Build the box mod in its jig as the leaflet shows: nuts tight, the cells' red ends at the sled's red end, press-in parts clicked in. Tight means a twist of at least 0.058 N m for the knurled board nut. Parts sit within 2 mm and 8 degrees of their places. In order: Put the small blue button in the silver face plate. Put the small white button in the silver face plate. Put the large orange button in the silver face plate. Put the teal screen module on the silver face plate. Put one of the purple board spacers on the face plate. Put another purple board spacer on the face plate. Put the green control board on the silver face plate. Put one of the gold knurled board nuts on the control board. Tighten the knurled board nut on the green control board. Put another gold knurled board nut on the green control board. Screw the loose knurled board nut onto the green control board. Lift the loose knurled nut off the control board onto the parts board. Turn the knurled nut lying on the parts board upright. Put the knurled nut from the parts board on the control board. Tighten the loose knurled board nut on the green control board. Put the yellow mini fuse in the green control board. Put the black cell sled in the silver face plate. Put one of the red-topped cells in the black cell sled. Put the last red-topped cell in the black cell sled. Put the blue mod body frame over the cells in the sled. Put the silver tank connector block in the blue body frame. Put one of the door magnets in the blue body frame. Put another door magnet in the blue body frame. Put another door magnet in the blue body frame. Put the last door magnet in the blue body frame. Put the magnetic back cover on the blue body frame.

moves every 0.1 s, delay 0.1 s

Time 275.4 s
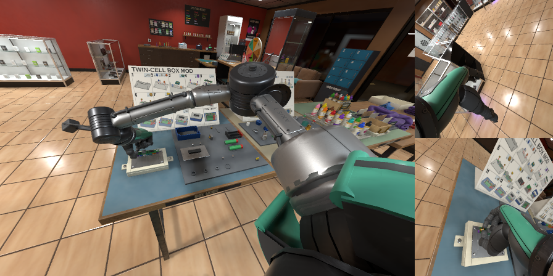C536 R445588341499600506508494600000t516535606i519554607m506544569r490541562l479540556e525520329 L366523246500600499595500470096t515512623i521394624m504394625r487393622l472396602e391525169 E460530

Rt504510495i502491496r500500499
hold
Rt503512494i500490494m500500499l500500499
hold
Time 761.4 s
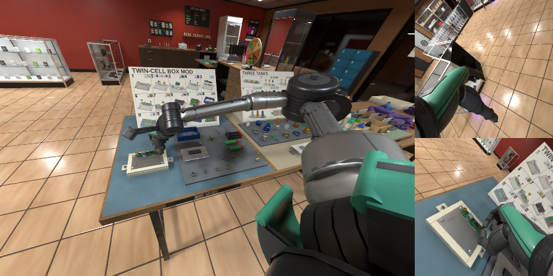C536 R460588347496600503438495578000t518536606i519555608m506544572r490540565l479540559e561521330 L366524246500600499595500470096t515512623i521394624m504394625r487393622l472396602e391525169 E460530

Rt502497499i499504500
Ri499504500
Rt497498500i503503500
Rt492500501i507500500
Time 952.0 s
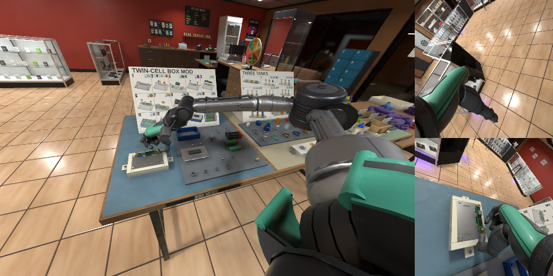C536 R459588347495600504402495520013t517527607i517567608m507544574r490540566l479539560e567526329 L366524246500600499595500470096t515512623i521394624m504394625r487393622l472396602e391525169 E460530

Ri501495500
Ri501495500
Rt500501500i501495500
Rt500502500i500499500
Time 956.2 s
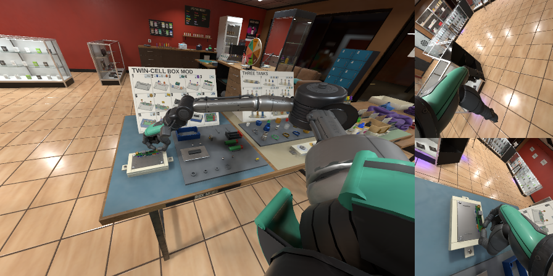C536 R459588347495600504402495520000t517537606i519556608m507545564r490542557l478541552e568526329 L366524246500600499595500470096t515512623i521394624m504394625r487393622l472396602e391525169 E460530

Rt504522485i505480485m500500499r500501499l501500499
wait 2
R500500501500502500500
R500500501500503500500
R500500500500504500500
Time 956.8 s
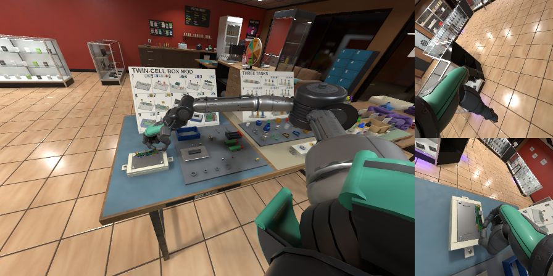C536 R459588347496600504402495521000t517537607i519556608m507545563r490543556l479541551e568526329 L366524246500600499595500470096t515512623i521394624m504394625r487393622l472396602e391525169 E460530

R500500500500504500500
R500500501500504500500
R500500501500504500500
R500500500500504500500
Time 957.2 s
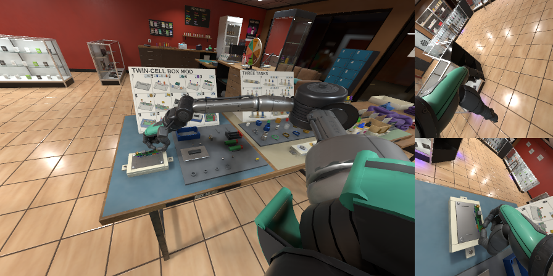C536 R459588347496600504404495526000t517537607i519556608m507545563r490543556l479541551e568525329 L366524246500600499595500470096t515512623i521394624m504394625r487393622l472396602e391525169 E460530

R500500500500504500500
R500500501500504500500
R500500501500504500500
R500500500500504500500
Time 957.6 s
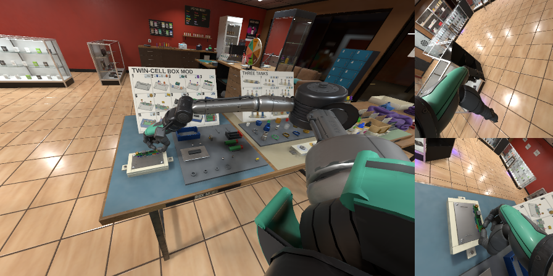C536 R459588347496600504406495532000t517537607i519556608m507545563r490543556l479541551e568525329 L366524246500600499595500470096t515512623i521394624m504394625r487393622l472396602e391525169 E460530

R500500500500504500500
R500500501500504500500
R500500501500504500500
R500500500500504500500
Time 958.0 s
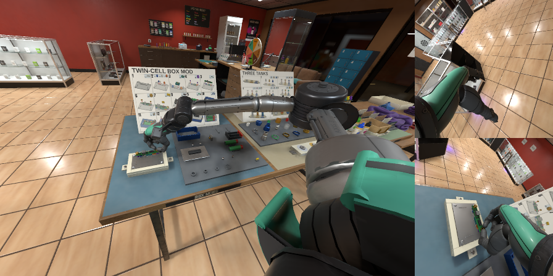C536 R460588347496600504408495538000t517537607i519556608m507545563r490543556l479541551e567525329 L366524246500600499595500470096t515512623i521394624m504394625r487393622l472396602e391525169 E460530

R500500500500504501500
R500500501500504501500
R500500500499504500500
R500500500499504500500
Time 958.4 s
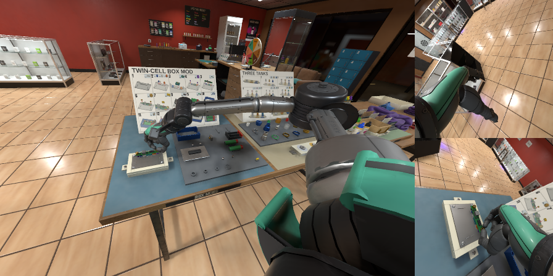C536 R460588347495600504410494543000t517537607i519556608m507545563r490543556l479541551e567525329 L366524246500600499595500470096t515512623i521394624m504394625r487393622l472396602e391525169 E460530

R500500501500504500500
R500500500500504500500
R500500500500504500500
R500500500500504500500
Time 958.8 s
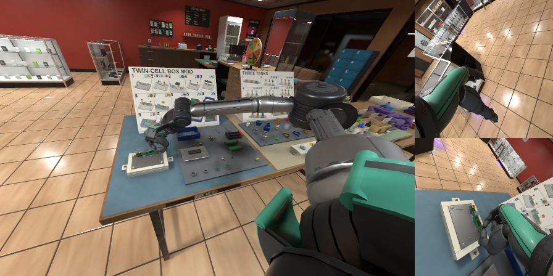C536 R460588347496600504412494548000t517537607i519556608m507545563r490543556l479541551e567525329 L366524246500600499595500470096t515512623i521394624m504394625r487393622l472396602e391525169 E460530

R500500500500504500500
R500500500500504500500
R500500500500504500500
R500500500500504500500
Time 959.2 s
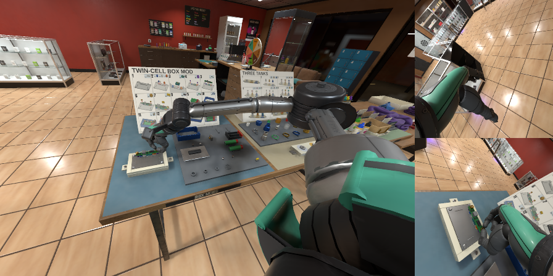C536 R460588347496600504416494553000t517537607i519556608m507545563r490543556l479541551e566525330 L366524246500600499595500470096t515512623i521394624m504394625r487393622l472396602e391525169 E460530

hold
hold
hold
Rt502512493i502489493
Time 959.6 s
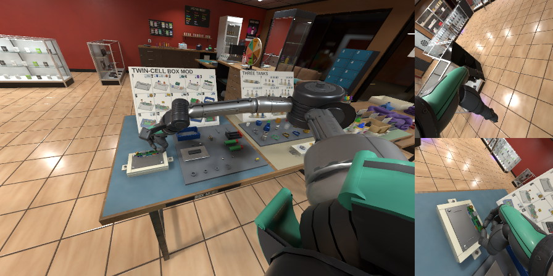C536 R460588347496600504417494556000t517537607i519556608m507545563r490543556l479541551e566525330 L366524246500600499595500470096t515512623i521394624m504394625r487393622l472396602e391525169 E460530

Rt500499500i500499500
Ri499501500
Rt500498500i498502500
Rt500497500i499503500
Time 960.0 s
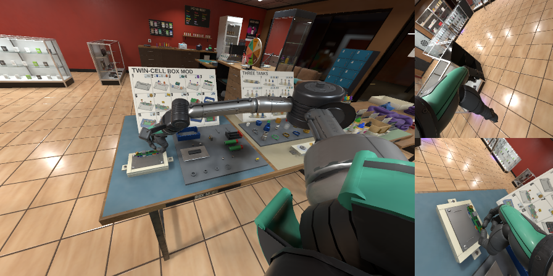C536 R460588347496600504417494556000t517536607i519556608m507545563r490543556l479541551e566525330 L366524246500600499595500470096t515512623i521394624m504394625r487393622l472396602e391525169 E460530

Rt500494500i499507500m500499504r500499502l500499502
Rt500490500i499510500m500499507r500500504l500498505
Rt500493500m500498507r500499504l500499504
Rm499500506r500497504
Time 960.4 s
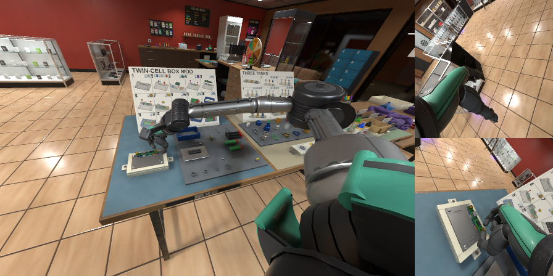C536 R460588347496600504417494556009t517530607i518563608m507544567r490542558l478540553e566525330 L366524246500600499595500470096t515512623i521394624m504394625r487393622l472396602e391525169 E460530

Rm499500504r500498504l500500502
Rr500499505
Rm500500502
Ri500500499l500500502
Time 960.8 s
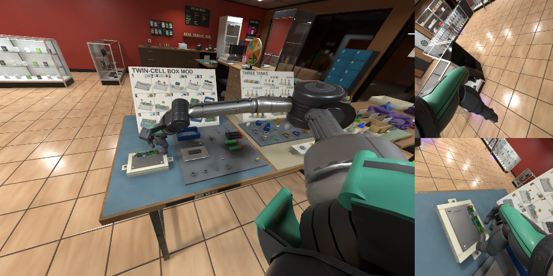C536 R460588347496600504417494556014t517526607i517568608m506544573r490540565l478540557e566525330 L366524246500600499595500470096t515512623i521394624m504394625r487393622l472396602e391525169 E460530

hold
hold
Rl501500501
hold
hold
Rl500499501
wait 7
R501500500500503500500
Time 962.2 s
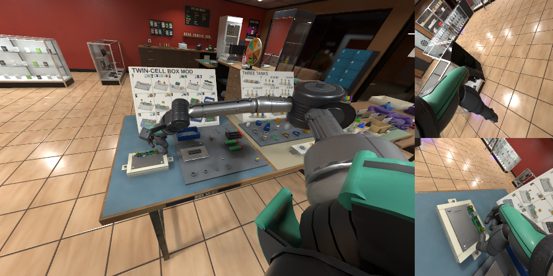C536 R460588347496600504417494556014t517526607i517568607m506544574r490540566l479539560e566525330 L366524246500600499595500470096t515512623i521394624m504394625r487393622l472396602e391525169 E460530

R501500500500506500500
R500500500500507500500
R500499500500507501500
R500499500499507501500
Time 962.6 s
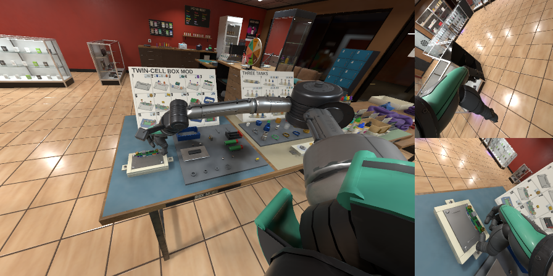C536 R460588347496600504422494562014t517526607i517568607m506544574r490540566l479539560e565525330 L366524246500600499595500470096t515512623i521394624m504394625r487393622l472396602e391525169 E460530

R500499500499507500500
R500500500500507500500
R500500499500507500500
R500500499500507500500
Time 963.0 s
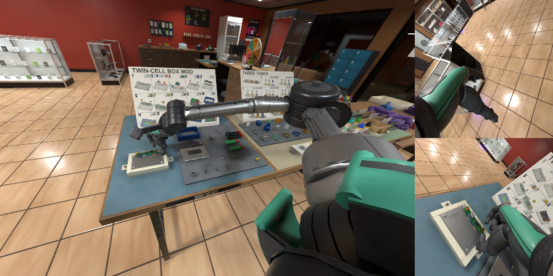C536 R460588347496600504430494571014t517526607i517568607m506544574r490540566l479539560e564525330 L366524246500600499595500470096t515512623i521394624m504394625r487393622l472396602e391525169 E460530

R500500500500507500500
R501500500500507500500
R501500500500506500500
R500499499500504500500
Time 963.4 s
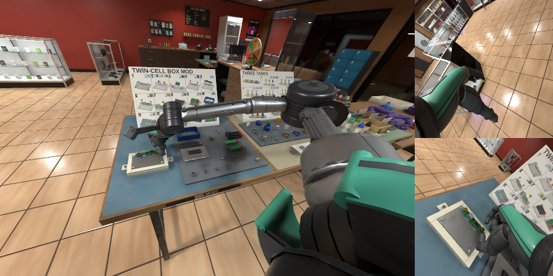C536 R460588347496600504436495577014t517526607i517568607m506544574r490540566l479539560e563525331 L366524246500600499595500470096t515512623i521394624m504394625r487393622l472396602e391525169 E460530

R500499500
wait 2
Rt501503500i500498500
Rt501505500i501495500
hold
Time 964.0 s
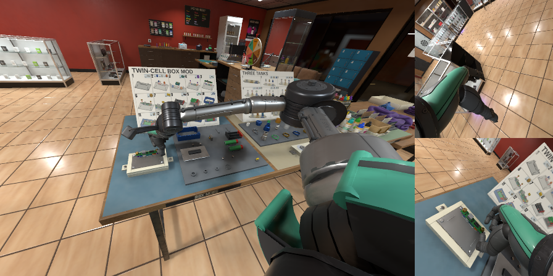C536 R460588347496600504438495578014t517527607i517567607m506544574r490540566l479539560e562525331 L366524246500600499595500470096t515512623i521394624m504394625r487393622l472396602e391525169 E460530

Ri500495500
Ri500495500
Rt500501500i500495500
Rt500502500i501495500
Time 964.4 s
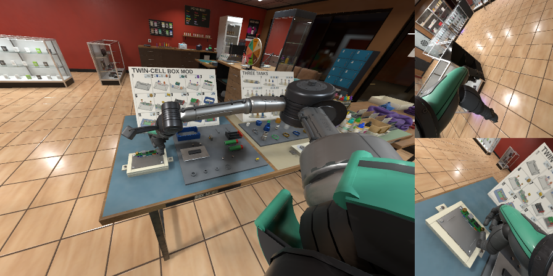C536 R460588347496600504438495578006t518532607i518561608m506543574r490540566l479539560e562525331 L366524246500600499595500470096t515512623i521394624m504394625r487393622l472396602e391525169 E460530

Rt500503500i501495500
Rt500504500i501495500
Rt500504500i500495500
Ri500496500
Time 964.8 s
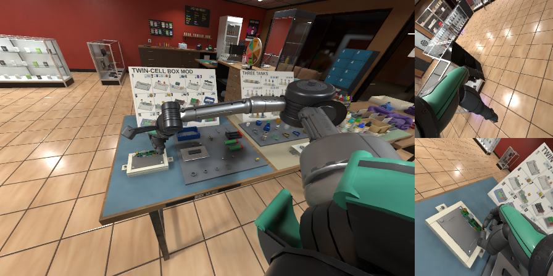C536 R460588347496600504438495578000t518534607i519555608m506544574r490540566l479539560e562525331 L366524246500600499595500470096t515512623i521394624m504394625r487393622l472396602e391525169 E460530

Rt500502498i500496498
Rt501511493i502489492m500500497r500500498l500501498
Rt502519487i504482486r500500497l501500497
Rt502521485i504480484m500500497l501501497
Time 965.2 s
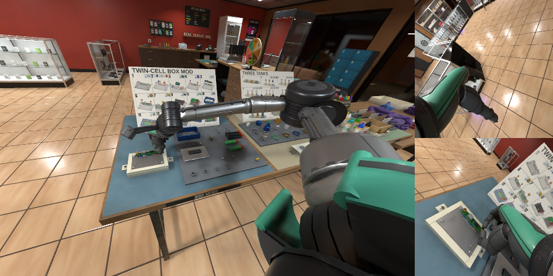C536 R460588347496600504438495578000t518535607i520554608m506544573r490540565l478539559e562525331 L366524246500600499595500470096t515512623i521394624m504394625r487393622l472396602e391525169 E460530

Rt502523484i503478483m500500497r500500497l501501497
Rm500500497r500500497
Rm500500497l500500498
Rm500500497r500500497l500500498
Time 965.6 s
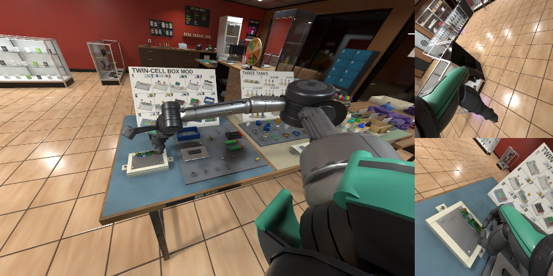C536 R460588347496600504438495578000t518535607i519554609m506544569r490540561l479540555e562525331 L366524246500600499595500470096t515512623i521394624m504394625r487393622l472396602e391525169 E460530

hold
Rt503523484m500500497r500501497l500501498
hold
Rm500500497l500501498
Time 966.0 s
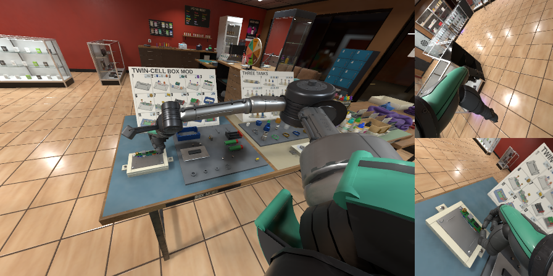C536 R460587347496600504438495578000t518535607i519554609m506544565r491541558l479541553e562525331 L366524246500600499595500470096t515512623i521394624m504394625r487393622l472396602e391525169 E460530

Rm500501498r499501499
hold
hold
Rr500501499
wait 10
R500500500
hold
hold
hold
R500500500500501500500
R500500500500502500500
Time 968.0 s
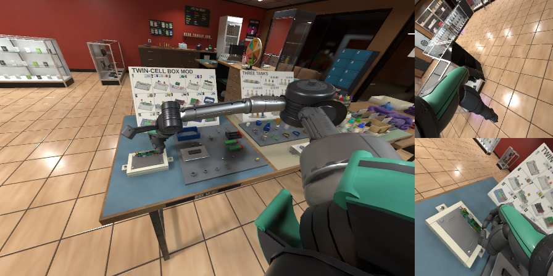C536 R460587347496600504438495578000t518535607i519554609m506545563r490542556l478541551e562525331 L366524246500600499595500470096t515512623i521394624m504394625r487393622l472396602e391525169 E460530

R500500500500503501500
R500500500500504501500
R500500500500504500500
R500500500500504500500
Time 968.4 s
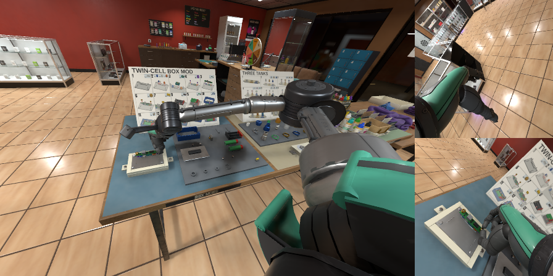C536 R460587347496600504442494581000t518535607i519554609m506545563r490542556l478541551e561525331 L366524246500600499595500470096t515512623i521394624m504394625r487393622l472396602e391525169 E460530

R500500500500504500500
R500500500500504500500
R500500500500504500500
R500500500500504500500
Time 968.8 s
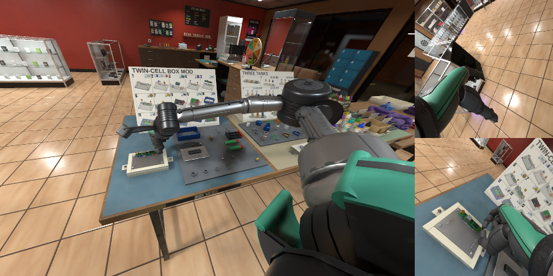C536 R460587347496600504447494584000t518535607i519554609m506545563r490542556l478541551e560525331 L366524246500600499595500470096t515512623i521394624m504394625r487393622l472396602e391525169 E460530

R500500499500504500500
R500500500500504500500
R500500500499504500500
R500500500500504500500
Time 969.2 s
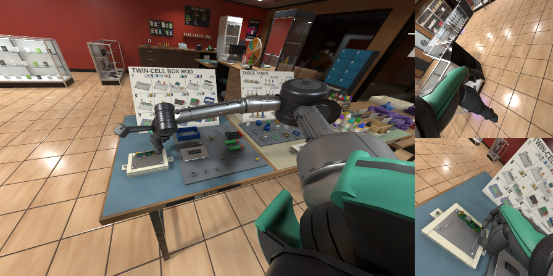C536 R460587347496600504452495588000t518535607i519554609m506545563r490542556l478541551e558525331 L366524246500600499595500470096t515512623i521394624m504394625r487393622l472396602e391525169 E460530

R500500499500504500500
R501500499500504500500
R500500500500504500500
R500500500500504500500
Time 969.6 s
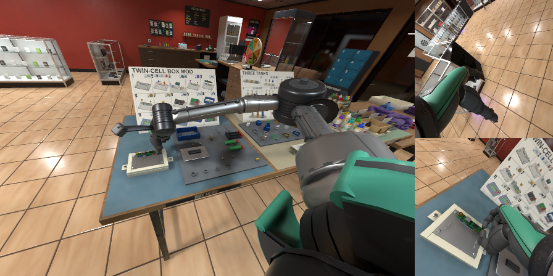C536 R460587347496600504457495590000t518535607i519554609m506545563r490542556l478541551e557525332 L366524246500600499595500470096t515512623i521394624m504394625r487393622l472396602e391525169 E460530

R500500500500504500500
R500500500500504500500
R500500500500504500500
R500500500500504500500
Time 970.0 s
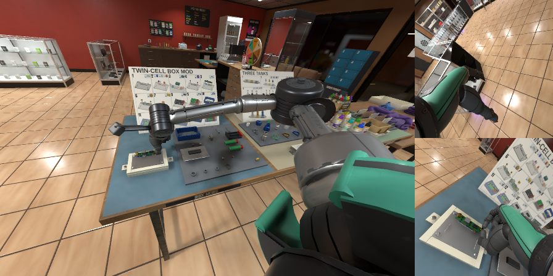C536 R460587347496600504462495592000t518535607i519554609m506545563r490542556l478541551e556525332 L366524246500600499595500470096t515512623i521394624m504394625r487393622l472396602e391525169 E460530

R500500499500504500500
R500500499500504501500
R500500500499504501500
R500500500499504500500
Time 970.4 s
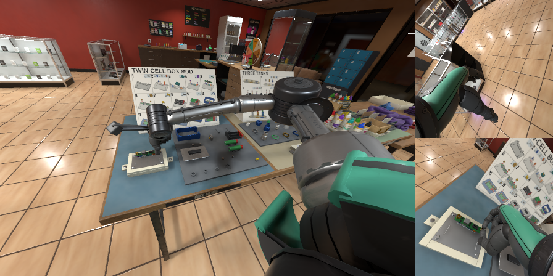C536 R460587347495600504468495594000t518535607i519554609m506545563r490542556l478541551e554525332 L366524246500600499595500470096t515512623i521394624m504394625r487393622l472396602e391525169 E460530

R500500500500504500500
R500500500500503500500
hold
hold
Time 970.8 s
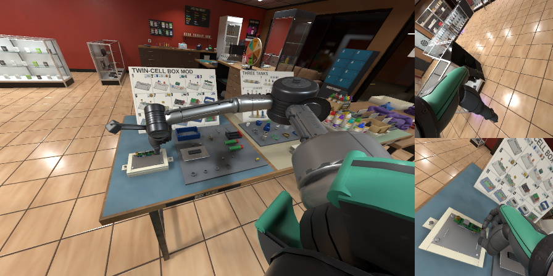C536 R460587347496600503472496596000t518535607i519554609m506545563r490542556l478541551e553525332 L366524246500600499595500470096t515512623i521394624m504394625r487393622l472396602e391525169 E460530

Rt502518488i503483487
Rt501507497i501494497
Rt500499500i500501500
Rt500498500
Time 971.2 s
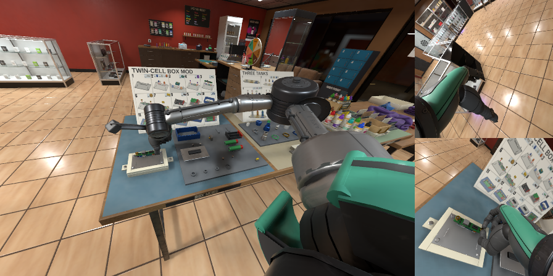C536 R460587347496600503472496596000t518535607i519554609m506545563r490542556l478541551e553525332 L366524246500600499595500470096t515512623i521394624m504394625r487393622l472396602e391525169 E460530

Rt500497500i500502500
Rt500496500i499506500m500500502r500499501l500499501
Rt500493500i499510499m500499506r500497503l500499504
Rt499491501i498512499m500498507r500498506l500499503
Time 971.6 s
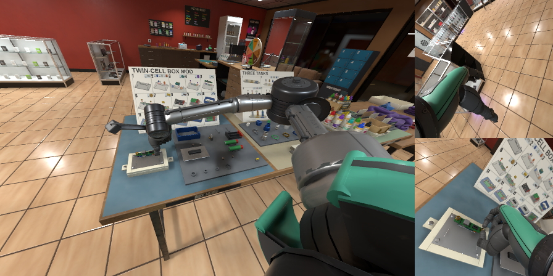C536 R460588347496600503472496596005t518532607i519558609m506544564r490542557l478541552e553525332 L366524246500600499595500470096t515512623i521394624m504394625r487393622l472396602e391525169 E460530

Rt500495500i499508499m500499507l501499506
Rm500500505r500500503
Rt500501499r500500502l501499504
Rm500501502r500500502l500500502
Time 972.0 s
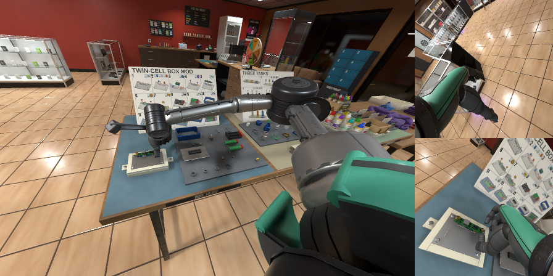C536 R460588347496600503472496596015t518526607i517568608m506543573r490540563l479539558e553525332 L366524246500600499595500470096t515512623i521394624m504394625r487393622l472396602e391525169 E460530

Rr500500502l500500501
Rm500500501r500500502
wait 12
R500500500501494500500
R500500500501487499500
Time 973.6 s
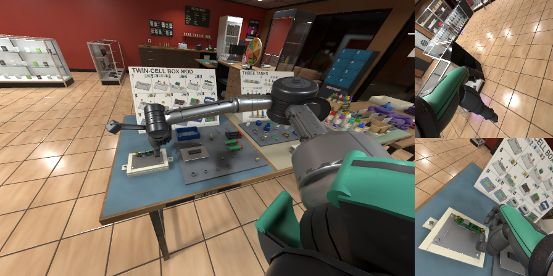C536 R460588347496600503472496596015t517526607i517568608m506543574r490540565l479539559e553525332 L366524246500600499595500470096t515512623i521394624m504394625r487393622l472396602e391525169 E460530

R501500500501483499500
R500499500501483500500
R500499500500483500500
R500499500500483499500
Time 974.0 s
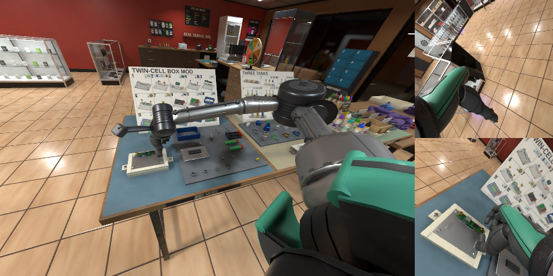C536 R460588347496600504450494586015t517526607i517568608m506543574r490540565l479539559e560526331 L366524246500600499595500470096t515512623i521394624m504394625r487393622l472396602e391525169 E460530

R500500501501483499500e513498497
R500500500501483500500
R500499500500483500500
R500500500500483500500
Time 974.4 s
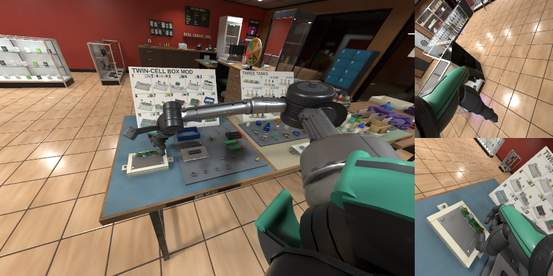C536 R460588347496600504432494573015t517526607i517568608m506543574r490540565l479539559e563526331 L366524246500600499595500470096t515512623i521394624m504394625r487393622l472396602e391525169 E460530

R500500501501483500500
R500500500501484500500
R500499500500490500500
hold
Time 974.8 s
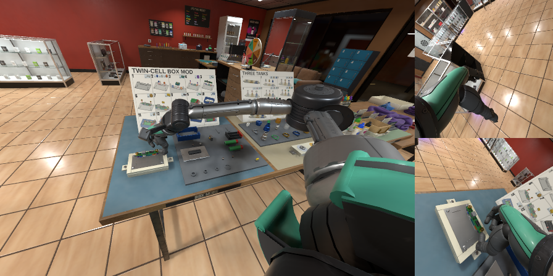C536 R460588347495600504416494553015t517526607i517568608m506543574r490540565l479539559e567527330 L365524246500600499595500470096t515512623i521394624m504394625r487393622l472396602e391525169 E460530

hold
R500500500500500500500
hold
R500500500500501500500t500503500i500497500
R500501499500506500500t500505500i500495500
R501502498500512500500
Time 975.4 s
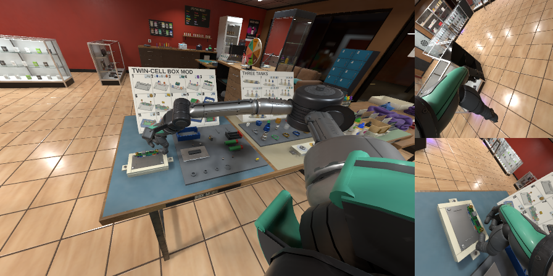C536 R460588348495600504415494552014t517527607i517568608m506543574r490540565l479539559e567527330 L365524246500600499595500470096t515512623i521394624m504394625r487393622l472396602e391525169 E460530

R501502498500515500500i500496500
R500502499500516500500i500498500
R500501499500516500500t500498500
R500499500500515500500t500500499i500497499m500500498r500501499l500500499e489494502
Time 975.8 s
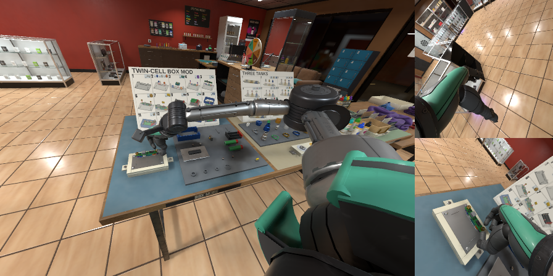C536 R460589347496600504429494570007t517531607i518563608m506543574r490540565l479539559e564527331 L365524246500600499595500470096t515512623i521394624m504394625r487393622l472396602e391525169 E460530

R500499500500509500500t500501500i500499500m500501500r500500501l500500501 Le500500500
Rt500502499i500498499m500501500r500500501l501500500
R501502499500501499500t500501500i500501500m500500501l500500501
hold
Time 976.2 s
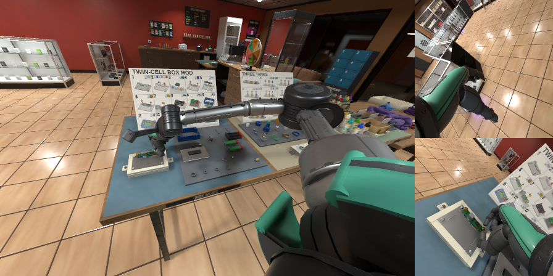C536 R460589347497600505437494577006t517532606i518561607m506544574r490540566l479539560e561527331 L365525246500600499595500470096t515512623i521394624m504394625r487393622l472396602e391526170 E460530

hold
hold
hold
Rt500505500i500495500
hold
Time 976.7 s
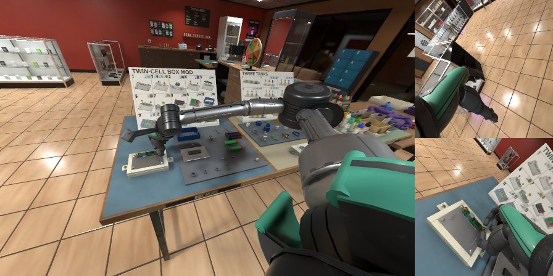C536 R460589347497600505437495578005t517533606i518561608m506543574r490540566l478539560e561527331 L365524246500600499595500470096t515512623i521394624m504394625r487393622l472396602e391525169 E460530

hold
Rt501500500i500495500
Rt501501498i501496498l501500499
Rt501510494i502489493m500500498r500500498l501500498
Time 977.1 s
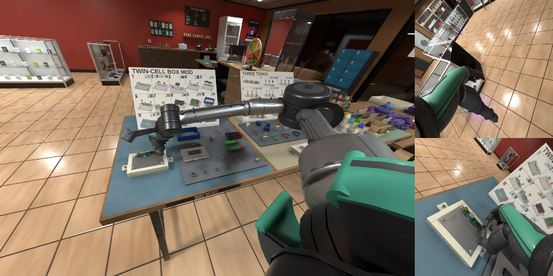C536 R460589347497600505437495578000t518536607i518557608m506543574r490540566l478539560e561527331 L365524246500600499595500470096t515512623i521394624m504394625r487393622l472396602e391525169 E460530

Rt502518488i504483487m500500497r500500497l501500497
Rt502519487i504483487m500500497r500500497
R500500500500503500500t504521486i505480486m500500497r500500497l500500497
R501499500500510500500m500500497r500500497
